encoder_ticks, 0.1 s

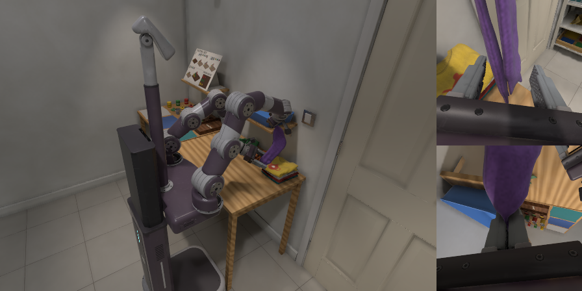R joints -4 32 -23 103 50 46 -118, 565 -28 409, 43 59 -69, -88 11 -46, 7. L joints -14 46 0 122 -37 -56 170, 532 -42 190, 62 -67 -41, -78 -56 -27, 65. Torso joints 684. Base. Camera -328 -836 951, 48 72 -50, 84 -55 2
1999,2413,1791,3215,2621,2571,708,7,1891,2572,2052,3437,1627,1408,3988,65,684,0,0,2048

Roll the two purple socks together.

2000,2412,1791,3215,2621,2572,707,7,1883,2578,2045,3420,1625,1425,3998,65,684,0,0,2048
